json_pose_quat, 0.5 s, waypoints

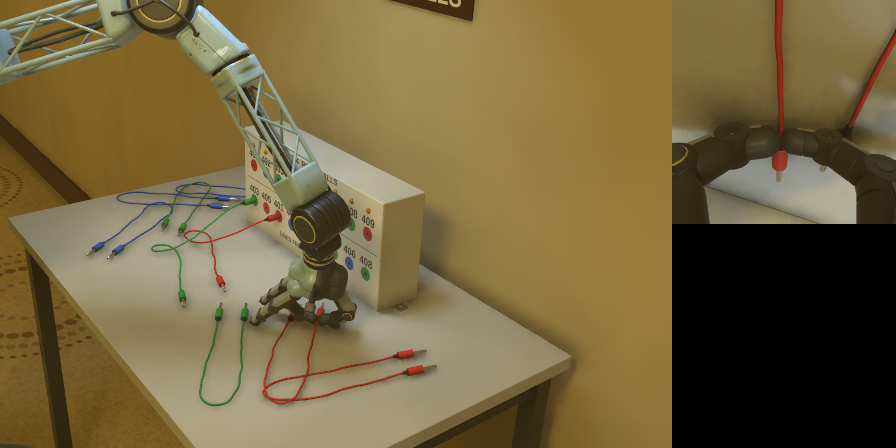R 726 -336 7, 11 26 -96, -81 59 7, 0, tips 0 -15 156, 30 118 162, 0 8 158, -30 115 166. Base. Camera 137 -1589 888, 40 81 -43, 90 -43 3
{"arm": {"position": [0.726, -0.336, 0.007], "rotation": [0.107, -0.445, 0.884, 0.092], "gripper": 0.000, "thumb": [0.000, -0.015, 0.156], "index": [0.030, 0.118, 0.162], "middle": [0.000, 0.008, 0.158], "ring": [-0.030, 0.115, 0.166]}, "base": [0.000, 0.000, 0.000]}

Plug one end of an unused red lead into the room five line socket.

{"arm": {"position": [0.726, -0.337, 0.049], "thumb": [0.000, -0.012, 0.156], "index": [0.030, 0.105, 0.171], "middle": [0.000, 0.004, 0.158], "ring": [-0.030, 0.112, 0.168]}}
